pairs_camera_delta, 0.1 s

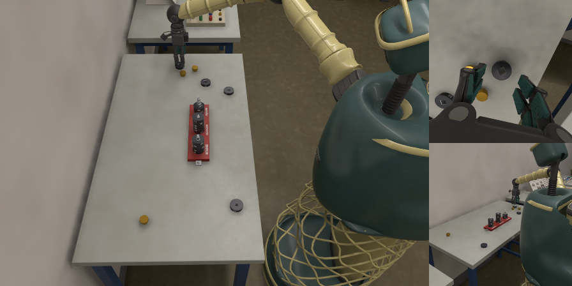R -175 -444 1772, 0 64 77, 1 -77 64, 66. Base. Camera 1153, 1 -64 -77

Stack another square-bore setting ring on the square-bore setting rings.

position x=-7 y=+11 z=+12 rotation rx=-0.2 ry=-0.2 rz=+0.7 | base forward=+0 left=+0 turn_left=+0.0
